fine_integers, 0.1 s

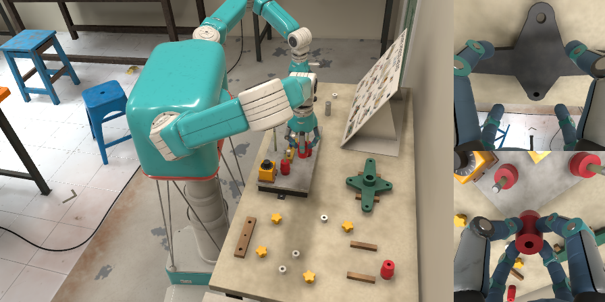R 384 -116 168, 0 -1 -100, 100 -5 0, 25, tips 0 -19 123, 18 0 123, 0 20 123, -20 0 122. L 384 381 56, -1 0 -100, 60 -80 -1, 95, tips 0 54 123, 54 0 123, 0 -54 123, -54 0 123. Base. Camera 361 -1049 983, -17 74 -66, 99 11 -13
38419,-11560,16752,22731,21605,-88,2513,0,-1854,12256,1828,0,12252,0,2000,12290,-2041,0,12237,38376,38059,5623,-29720,-9989,215,9477,0,5446,12328,5373,0,12338,0,-5371,12338,-5373,0,12337,0,0,0

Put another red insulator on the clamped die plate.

34929,-6683,18824,21307,23073,53,1044,0,-675,11653,156,0,11374,0,107,11350,-357,0,11409,38355,38073,5600,-29724,-9992,218,9522,0,5461,12326,5408,0,12335,0,-5405,12336,-5407,0,12335,5,0,0
